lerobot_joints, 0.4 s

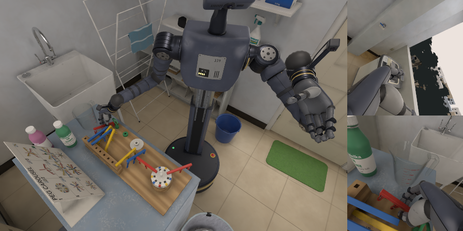R joints -27 13 38 111 -1 -75 98, 257 -572 66, 42 -2 -91, -43 -88 -19, 17, tips 15 31 125, 23 62 126, 7 63 126, -10 41 66, -21 39 59. L joints 57 41 -12 139 28 -103 145, 516 246 656, 85 -52 4, -50 -80 34, 96, tips 15 12 123, 21 -106 124, 4 -106 125, -13 -107 122, -28 -104 102. Torso joints 918. Base. Camera 876 -25 1003, -64 -12 -76, -21 98 2
{"right_j1.pos": -26.5, "right_j2.pos": 12.5, "right_j3.pos": 38.4, "right_j4.pos": 110.6, "right_j5.pos": -1.1, "right_j6.pos": -75.0, "right_j7.pos": 98.4, "right_grip.pos": 17, "right_thumb_x.pos": 14.9, "right_thumb_y.pos": 31.0, "right_thumb_z.pos": 124.8, "right_index_x.pos": 23.2, "right_index_y.pos": 62.5, "right_index_z.pos": 125.7, "right_middle_x.pos": 6.6, "right_middle_y.pos": 62.6, "right_middle_z.pos": 125.5, "right_ring_x.pos": -9.9, "right_ring_y.pos": 40.6, "right_ring_z.pos": 66.3, "right_little_x.pos": -21.1, "right_little_y.pos": 39.4, "right_little_z.pos": 59.3, "left_j1.pos": 57.0, "left_j2.pos": 41.4, "left_j3.pos": -12.3, "left_j4.pos": 138.8, "left_j5.pos": 28.3, "left_j6.pos": -102.8, "left_j7.pos": 144.9, "left_grip.pos": 100, "left_thumb_x.pos": 15.0, "left_thumb_y.pos": 12.0, "left_thumb_z.pos": 123.1, "left_index_x.pos": 21.1, "left_index_y.pos": -105.6, "left_index_z.pos": 124.2, "left_middle_x.pos": 4.0, "left_middle_y.pos": -106.2, "left_middle_z.pos": 125.3, "left_ring_x.pos": -12.6, "left_ring_y.pos": -106.9, "left_ring_z.pos": 121.5, "left_little_x.pos": -28.2, "left_little_y.pos": -104.4, "left_little_z.pos": 102.2, "t1.pos": 917.7, "forward.pos": 0.0, "left.pos": 0.0, "turn_left.pos": 0.0}

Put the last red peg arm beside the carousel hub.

{"right_j1.pos": -26.4, "right_j2.pos": 12.1, "right_j3.pos": 38.4, "right_j4.pos": 110.6, "right_j5.pos": -2.0, "right_j6.pos": -74.7, "right_j7.pos": 98.9, "right_grip.pos": 0, "right_thumb_x.pos": 14.9, "right_thumb_y.pos": 37.0, "right_thumb_z.pos": 124.8, "right_index_x.pos": 24.2, "right_index_y.pos": 56.5, "right_index_z.pos": 125.7, "right_middle_x.pos": 6.6, "right_middle_y.pos": 56.6, "right_middle_z.pos": 125.5, "right_ring_x.pos": -9.9, "right_ring_y.pos": 40.6, "right_ring_z.pos": 66.2, "right_little_x.pos": -21.6, "right_little_y.pos": 39.4, "right_little_z.pos": 58.8, "left_j1.pos": 56.9, "left_j2.pos": 41.4, "left_j3.pos": -12.2, "left_j4.pos": 138.8, "left_j5.pos": 28.3, "left_j6.pos": -102.7, "left_j7.pos": 144.9, "left_grip.pos": 100, "left_thumb_x.pos": 15.0, "left_thumb_y.pos": 12.0, "left_thumb_z.pos": 123.1, "left_index_x.pos": 21.1, "left_index_y.pos": -105.6, "left_index_z.pos": 124.2, "left_middle_x.pos": 4.0, "left_middle_y.pos": -106.2, "left_middle_z.pos": 125.3, "left_ring_x.pos": -12.6, "left_ring_y.pos": -106.9, "left_ring_z.pos": 121.5, "left_little_x.pos": -28.2, "left_little_y.pos": -104.4, "left_little_z.pos": 102.2, "t1.pos": 917.7, "forward.pos": 0.1, "left.pos": 0.0, "turn_left.pos": 0.0}
